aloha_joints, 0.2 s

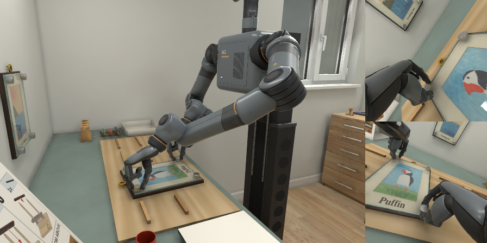R joints 10 33 -70 120 -13 -78 95, 385 2 42, -1 25 -97, 98 -20 -6, 7, tips 15 30 123, 25 62 125, 6 44 66, -13 41 58. L joints 45 56 -82 100 11 -52 72, 595 184 44, 11 22 -97, -97 22 -6, 8, tips 18 -29 123, 25 -62 124, 6 -44 66, -13 -41 59. Torso joints 728. Base. Camera 734 886 425, -38 -90 -23, -92 39 0
[0.793, 0.977, -1.423, 1.745, 0.194, -0.904, 1.252, 0.08, 0.018, -0.029, 0.123, 0.025, -0.062, 0.124, 0.006, -0.044, 0.066, -0.013, -0.041, 0.059, 0.181, 0.572, -1.216, 2.086, -0.232, -1.368, 1.667, 0.07, 0.015, 0.030, 0.123, 0.025, 0.062, 0.125, 0.006, 0.044, 0.066, -0.013, 0.041, 0.058, 0.728, 0.000, 0.000, 0.000]

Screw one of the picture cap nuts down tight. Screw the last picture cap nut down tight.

[0.811, 1.034, -1.505, 1.730, 0.019, -0.689, 1.110, 0.00, 0.017, -0.039, 0.120, 0.024, -0.054, 0.121, 0.006, -0.045, 0.064, -0.013, -0.042, 0.057, 0.071, 0.491, -1.182, 2.044, -0.377, -1.420, 1.947, 0.00, 0.018, 0.041, 0.120, 0.024, 0.051, 0.121, 0.006, 0.044, 0.064, -0.013, 0.041, 0.058, 0.729, 0.000, 0.000, 0.000]
